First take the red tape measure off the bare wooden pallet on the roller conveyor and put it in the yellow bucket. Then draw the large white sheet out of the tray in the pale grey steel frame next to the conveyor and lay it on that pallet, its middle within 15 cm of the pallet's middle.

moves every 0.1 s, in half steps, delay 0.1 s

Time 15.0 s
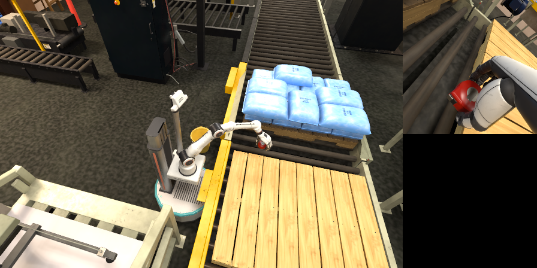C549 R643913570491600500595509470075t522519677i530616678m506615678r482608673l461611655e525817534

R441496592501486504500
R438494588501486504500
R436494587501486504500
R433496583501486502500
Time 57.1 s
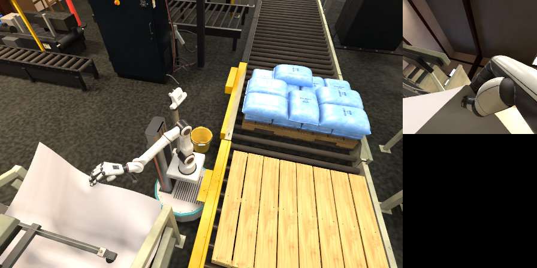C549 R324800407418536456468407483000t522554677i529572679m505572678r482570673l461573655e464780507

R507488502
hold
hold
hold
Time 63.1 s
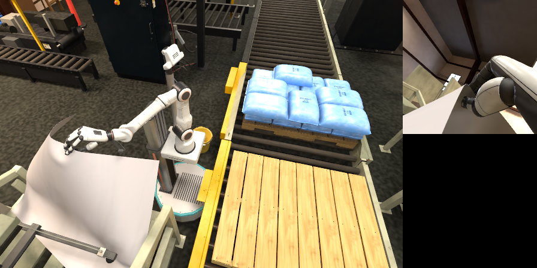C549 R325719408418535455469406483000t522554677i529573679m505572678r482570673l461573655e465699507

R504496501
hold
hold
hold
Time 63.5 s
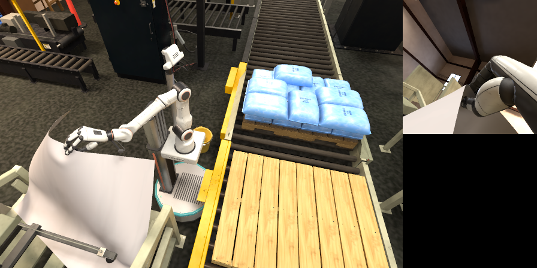C549 R325719408418535455469406483000t522554677i529573679m505572678r482570673l461573655e465699507

hold
hold
hold
hold
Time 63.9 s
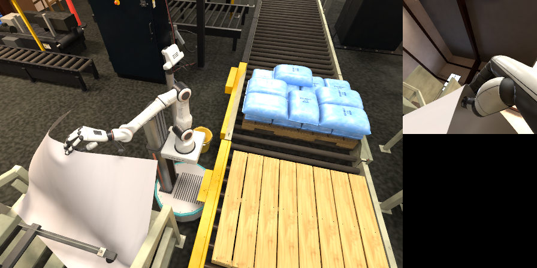C549 R325719408418535455469406483000t522554677i529573679m505572678r482570673l461573655e465699507

hold
hold
hold
hold
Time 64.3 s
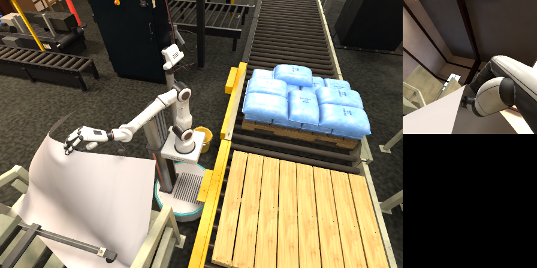C549 R325719408418535455469406483000t522554677i529573679m505572678r482570673l461573655e465699507

hold
hold
hold
R506478500499502502500
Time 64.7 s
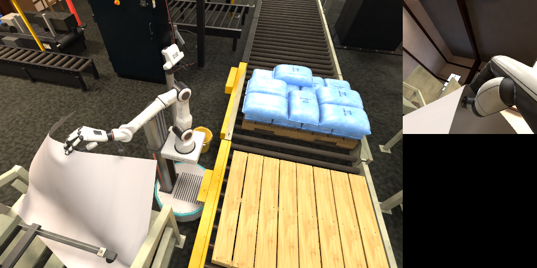C549 R325719408418535455469406483000t522554677i529573679m505572678r482570673l461573655e465699507

R510456499497504505500
R516430500497508505500
R521412501496510507500
R527398501496510507500
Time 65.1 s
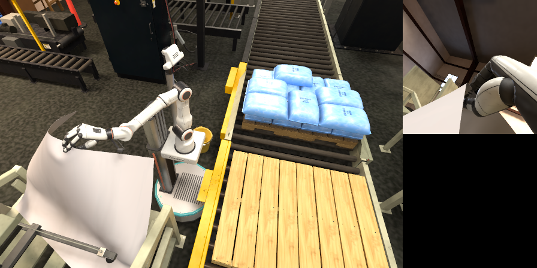C549 R327708407415532458471405486000t522554677i529573679m505572678r482571673l461573655e467700509

R528394503496510507500
R532390502496508507500r501496498
R533396500496506507500
R535390501496506509500
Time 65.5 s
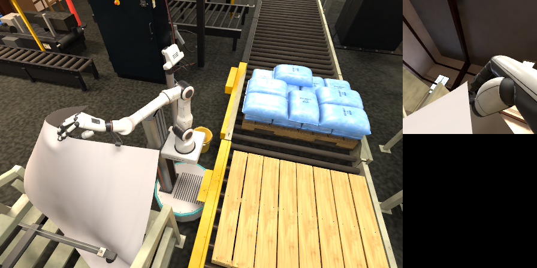C549 R331688408411528463474404490000t522553677i529573679m505572678r483570673l461573655e469700512

R535390501496506509500
R535394501494504510500
R537396499495502512500
R539398500497502511500
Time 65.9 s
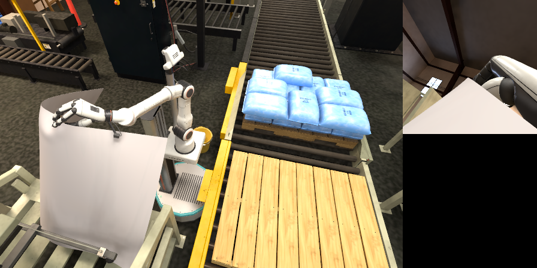C549 R337665408408523467478403493000t522553677i529573679m506571678r483570673l461573655e469700513

R541394500497502511500
R543396499495500512500
R545398497493500512500
R546400494495498514500
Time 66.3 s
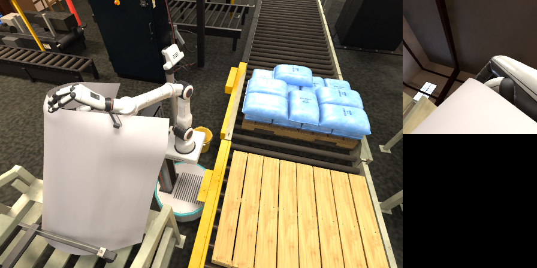C549 R346640407406516469485401495000t522553677i528571678m505573678r483567672l461573655e467700511

R550400493495498514500
R554404492493496514500
R559406489493494514500
R564412483495492512500
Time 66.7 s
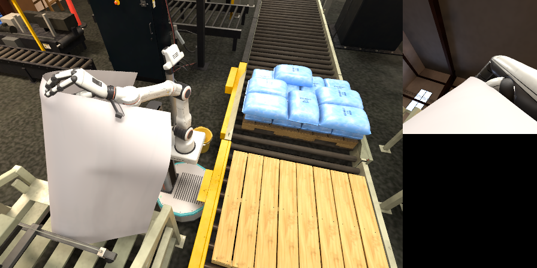C549 R357618405406508467492400497000t522553677i528571678m505573678r483567671l461573655e464699508

R569416478495492512500
R575422470495488512500
R578434465495484512500
R583444460494482510500
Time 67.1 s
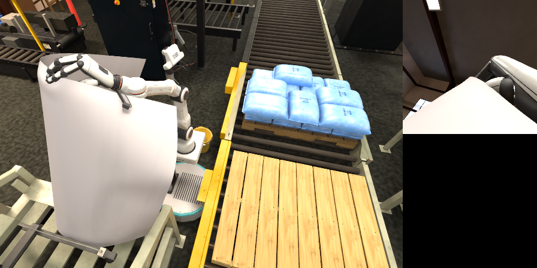C549 R369603400407503463498400499000t522553677i528571678m505573678r483567671l461573655e461699503

R585454453496480507500
R588466448495478505500
R587476446495478505500
R589484444497478503500
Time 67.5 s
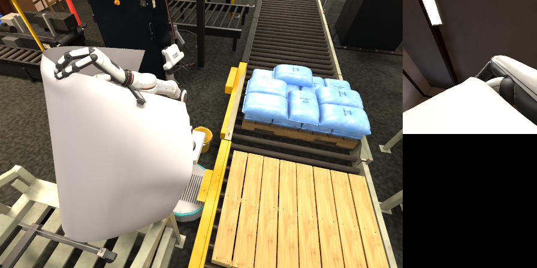C549 R388593390413499451501400500000t522553677i528571678m505573678r483567671l461573655e460700497

R589492446499478502500
R590500448499476502500
R592502449498476501500
R593506451500476500500
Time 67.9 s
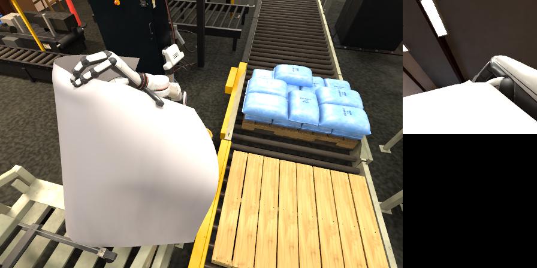C549 R408592377421499439501400501000t522553677i528571678m505572678r483567671l461573655e461700492

R593510453502476499500
R595514459502478499500
R596514463502478499500
R599514466501476498500
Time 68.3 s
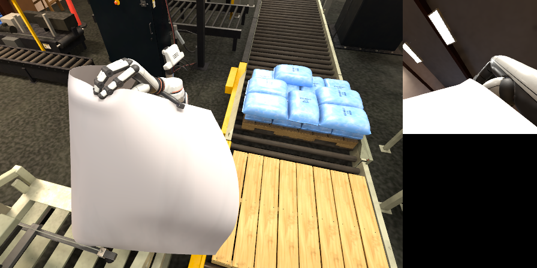C549 R429594366431501427500400499000t522553677i528570678m505573678r483567671l461573655e464701489

R600514470501476498500
R601514474501476498500
R602514480501476498500
R604512486499476498500
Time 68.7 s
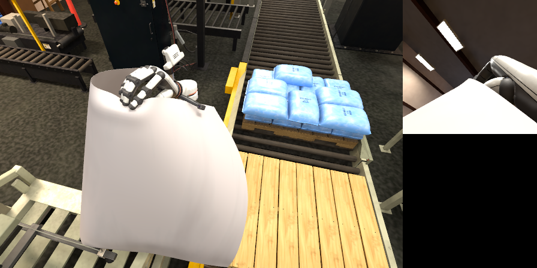C549 R451598359443503418499400497000t522552678i528570678m505574678r483567672l461573655e466701488

R603510492499476498500
R602508496499476498500
R603506500499476498500
R604506502499476498500
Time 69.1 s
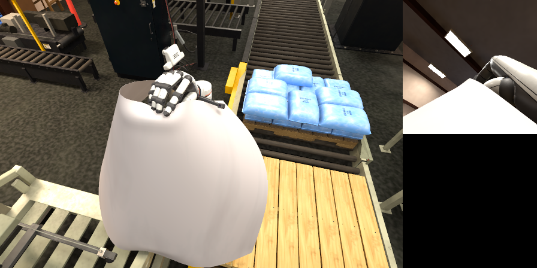C549 R478601356459504409499400496000t522552678i528570678m505573678r483567671l461573655e470701488

R600504505499476498500
R601504509500476500500
R600504511498476501500
R601504513498476501500
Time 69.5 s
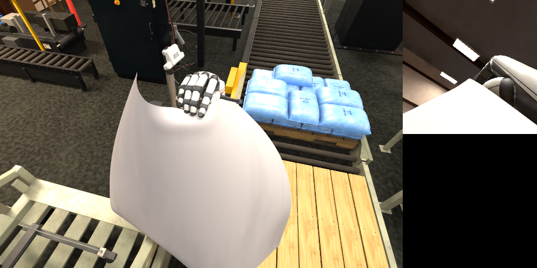C549 R502602357475505403499400495000t522552678i528570678m505573678r483567671l461573655e474702487

R595502515498478501500
R580502514498482501500
R563502513498484501500
R538498511
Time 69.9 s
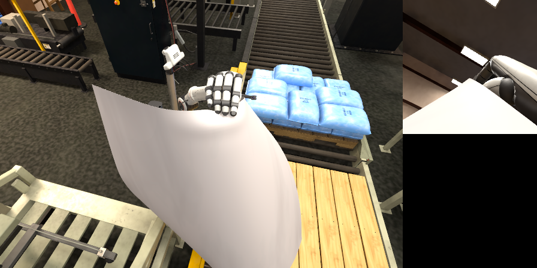C549 R521604359487505401499400495000t522552678i528570678m505572678r483567671l461573655e477702487

R517496508496494501500
hold
hold
hold
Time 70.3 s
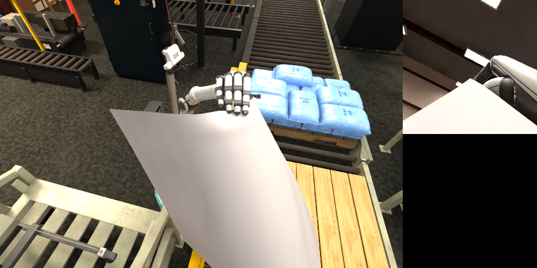C549 R527604360493504400500400496000t522552678i528571678m506571678r483567671l461573655e477703487

hold
hold
hold
hold
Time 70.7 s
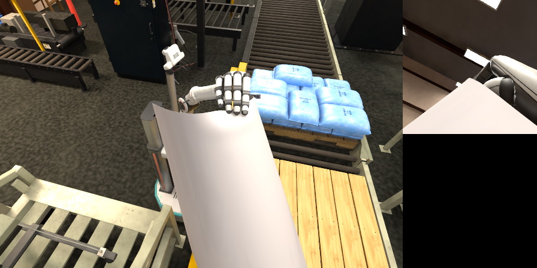C549 R527604360493504400500400496000t521552678i528570678m506571678r483567671l461573655e477702487

R495494505
R493494506498500499500
hold
hold
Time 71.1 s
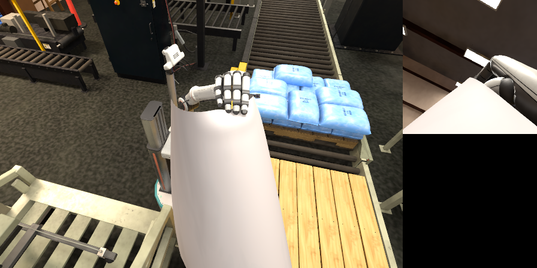C549 R526604361493504400500400496000t521552678i528570678m506571678r483567671l461573655e477702487

hold
hold
hold
hold
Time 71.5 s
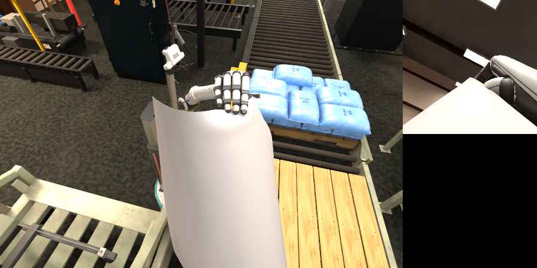C549 R526604361493504400500400496000t522552678i528570678m506571678r483567671l461573655e477702487

hold
hold
hold
hold
